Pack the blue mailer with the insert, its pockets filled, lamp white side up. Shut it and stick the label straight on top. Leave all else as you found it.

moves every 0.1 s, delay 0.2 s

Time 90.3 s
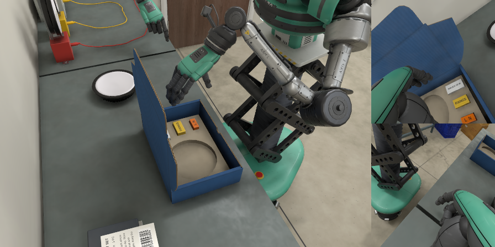C546 R477654534513596523553513416072t515487623i515605623m507543575r490540566l478539559e515591597 L507628407499600501590500544096t515512623i521394624m504394625r488393622l472396602e593629390

R470504473502521492500 L493504516504501501500
R466504469502525491500 L490506521505501501500
R466502466501527492500 L487507528505501501500
R468499465499528493500 L485509534504501501500
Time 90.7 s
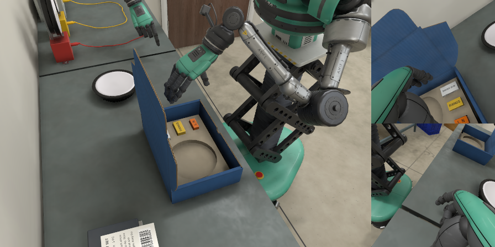C546 R469655526526594522535512407072t515487623i515605623m507543575r490540566l478539559e509595591 L505629411498600505590499543096t515512623i521394624m504394625r488393622l472396602e592630392

R472495465498528496500 L482510540503501501500
R476492466498526498500 L479512545502500500500
R481489469498523501500e497496496 L477512547502500500500
R486488472498521502500 L476512547501500500500
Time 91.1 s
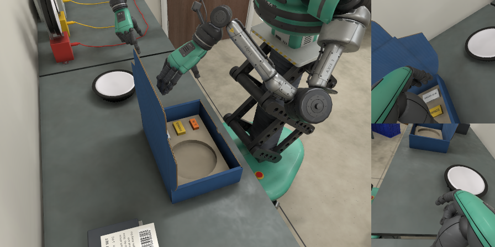C546 R457654512541591508498510401072t515487623i515605623m507543575r490540566l478539559e503599580 L498633426497599511591498541096t515512623i521394624m504394625r488393622l472396602e585633398

R488489473498522503500 L472514544500499500500
R486490472498523503500 L467516539500499500500e472492520
R482493471498525503500 L461518528500498500500e472482507
R479496470497527502500 L456519515500498501500e474478504
